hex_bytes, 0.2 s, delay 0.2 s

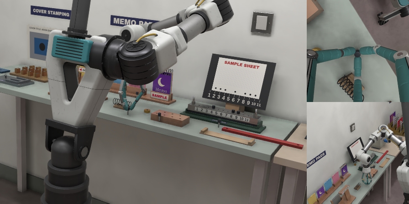R -68 496 1647, 0 100 0, -100 0 6, 10, tips 0 -12 199, 9 5 199, -10 5 199. Base. Camera 530, 2 27 96, 100 -7 0

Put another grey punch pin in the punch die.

7F67E47CF800800800F778008008008008008008007F37FC800800800
